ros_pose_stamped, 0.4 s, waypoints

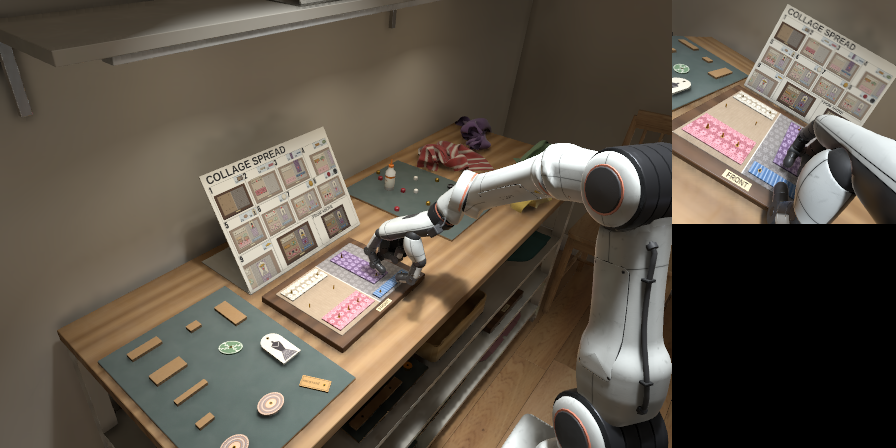R 571 -189 45, -1 16 -99, 100 6 -1, 14, tips 24 42 155, 25 92 157, 9 63 96, -14 59 85, -31 58 76. Base. Camera 76 600 790, 54 -64 -54, -75 -66 3
pose: {position: {x: 0.5708, y: -0.1889, z: 0.0450}, orientation: {x: -0.684, y: -0.726, z: -0.052, w: 0.059}}
gripper: {position: 0.0139}
thumb: {thumb_x: 0.0244, thumb_y: 0.0425, thumb_z: 0.1547}
index: {index_x: 0.0250, index_y: 0.0922, index_z: 0.1570}
middle: {middle_x: 0.0091, middle_y: 0.0631, middle_z: 0.0962}
ring: {ring_x: -0.0144, ring_y: 0.0591, ring_z: 0.0845}
little: {little_x: -0.0313, little_y: 0.0577, little_z: 0.0764}
base: {forward: 0.0000, left: 0.0000, turn_left: 0.000}

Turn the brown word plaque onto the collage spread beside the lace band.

pose: {position: {x: 0.5578, y: -0.1181, z: 0.0501}, orientation: {x: -0.514, y: -0.855, z: -0.039, w: 0.061}}
gripper: {position: 0.0132}
thumb: {thumb_x: 0.0246, thumb_y: 0.0421, thumb_z: 0.1548}
index: {index_x: 0.0250, index_y: 0.0906, index_z: 0.1571}
middle: {middle_x: 0.0091, middle_y: 0.0619, middle_z: 0.1053}
ring: {ring_x: -0.0142, ring_y: 0.0573, ring_z: 0.0934}
little: {little_x: -0.0296, little_y: 0.0556, little_z: 0.0844}
base: {forward: -0.0001, left: -0.0001, turn_left: 0.000}
